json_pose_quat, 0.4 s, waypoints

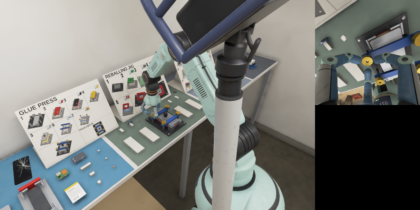R 481 -150 66, 0 0 -100, -89 -45 0, 31, tips 0 -24 131, 21 11 132, -20 13 132. Base. Camera -145 566 839, 51 -62 -59, -78 -63 -1
{"arm": {"position": [0.481, -0.150, 0.066], "rotation": [0.001, 0.851, -0.525, -0.001], "gripper": 0.031, "thumb": [0.000, -0.024, 0.131], "index": [0.021, 0.011, 0.132], "middle": [-0.020, 0.013, 0.132]}, "base": [0.000, 0.000, 0.000]}

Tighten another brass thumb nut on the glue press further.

{"arm": {"position": [0.457, -0.146, 0.077], "rotation": [0.002, 0.992, -0.123, -0.002], "gripper": 0.034, "thumb": [0.000, -0.025, 0.132], "index": [0.022, 0.013, 0.133], "middle": [-0.021, 0.013, 0.132]}}
